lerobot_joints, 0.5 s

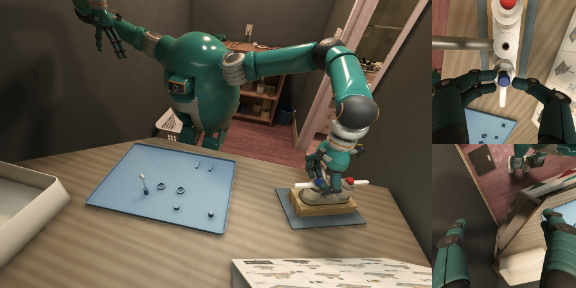R joints 113 89 -46 126 133 -111 -14, 291 -241 310, 0 1 -100, 0 100 1, 126, tips 0 -75 146, 12 74 147, -12 74 147. L joints 84 122 -85 86 -70 81 22, 299 664 125, -5 4 -100, 77 63 -1, 23, tips 0 21 130, 12 -19 130, -12 -19 130. Torso joints 447. Base. Camera 783 594 545, -67 -39 -63, -55 83 7
{"right_j1.pos": 113.3, "right_j2.pos": 88.6, "right_j3.pos": -46.2, "right_j4.pos": 125.7, "right_j5.pos": 132.7, "right_j6.pos": -110.6, "right_j7.pos": -14.2, "right_grip.pos": 100, "right_thumb_x.pos": 0.0, "right_thumb_y.pos": -74.9, "right_thumb_z.pos": 145.6, "right_index_x.pos": 11.5, "right_index_y.pos": 73.6, "right_index_z.pos": 146.7, "right_middle_x.pos": -11.5, "right_middle_y.pos": 73.6, "right_middle_z.pos": 146.7, "left_j1.pos": 84.4, "left_j2.pos": 121.7, "left_j3.pos": -84.9, "left_j4.pos": 86.4, "left_j5.pos": -69.9, "left_j6.pos": 80.9, "left_j7.pos": 22.3, "left_grip.pos": 18, "left_thumb_x.pos": 0.0, "left_thumb_y.pos": 20.8, "left_thumb_z.pos": 129.5, "left_index_x.pos": 11.5, "left_index_y.pos": -19.2, "left_index_z.pos": 130.4, "left_middle_x.pos": -11.5, "left_middle_y.pos": -19.1, "left_middle_z.pos": 130.3, "t1.pos": 447.2, "forward.pos": 0.0, "left.pos": 0.0, "turn_left.pos": 0.0}

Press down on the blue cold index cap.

{"right_j1.pos": 113.3, "right_j2.pos": 88.6, "right_j3.pos": -46.2, "right_j4.pos": 125.8, "right_j5.pos": 132.7, "right_j6.pos": -110.6, "right_j7.pos": -14.2, "right_grip.pos": 100, "right_thumb_x.pos": 0.0, "right_thumb_y.pos": -74.9, "right_thumb_z.pos": 145.6, "right_index_x.pos": 11.5, "right_index_y.pos": 73.6, "right_index_z.pos": 146.8, "right_middle_x.pos": -11.5, "right_middle_y.pos": 73.6, "right_middle_z.pos": 146.8, "left_j1.pos": 85.0, "left_j2.pos": 124.8, "left_j3.pos": -84.0, "left_j4.pos": 88.7, "left_j5.pos": -68.1, "left_j6.pos": 81.2, "left_j7.pos": 21.7, "left_grip.pos": 18, "left_thumb_x.pos": 0.0, "left_thumb_y.pos": 21.1, "left_thumb_z.pos": 129.4, "left_index_x.pos": 11.5, "left_index_y.pos": -19.3, "left_index_z.pos": 130.3, "left_middle_x.pos": -11.5, "left_middle_y.pos": -19.8, "left_middle_z.pos": 130.2, "t1.pos": 447.2, "forward.pos": 0.0, "left.pos": 0.0, "turn_left.pos": 0.0}
